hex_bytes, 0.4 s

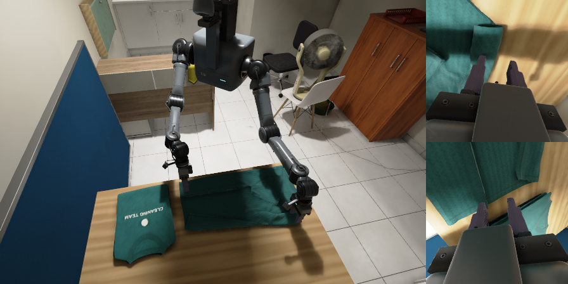R -134 960 541, 9 87 -49, 17 -50 -85, 36. L 408 971 394, 3 99 -16, 19 -16 -97, 39. Base. Camera 1838, 1 75 67, 100 -1 0

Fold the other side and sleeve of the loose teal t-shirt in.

8008008008008008009F482884E82F87780B80296A800800800
